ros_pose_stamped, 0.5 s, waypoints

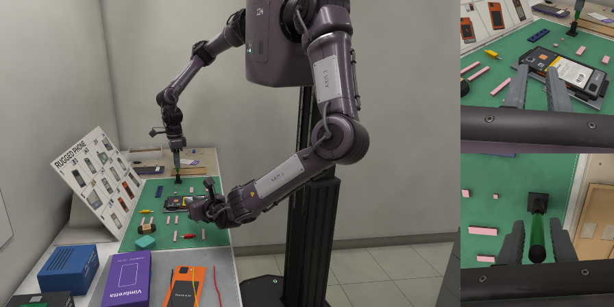R 347 -337 89, -2 0 -100, -3 -100 0, 28. L 354 6 90, 31 -93 -21, -95 -31 0, 20. Base. Camera 504 862 562, -30 -89 -34, -95 32 0
right_pose: {position: {x: 0.3470, y: -0.3367, z: 0.0895}, orientation: {x: 1.000, y: -0.014, z: -0.012, w: 0.000}}
right_gripper: {position: 0.0282}
left_pose: {position: {x: 0.3540, y: 0.0056, z: 0.0903}, orientation: {x: 0.631, y: -0.454, z: 0.509, w: 0.370}}
left_gripper: {position: 0.0199}
base: {forward: 0.0000, left: 0.0000, turn_left: 0.000}

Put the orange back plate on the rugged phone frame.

right_pose: {position: {x: 0.3469, y: -0.3375, z: 0.1047}, orientation: {x: 1.000, y: -0.014, z: -0.012, w: 0.001}}
right_gripper: {position: 0.0340}
left_pose: {position: {x: 0.3539, y: 0.0057, z: 0.0903}, orientation: {x: 0.630, y: -0.454, z: 0.510, w: 0.370}}
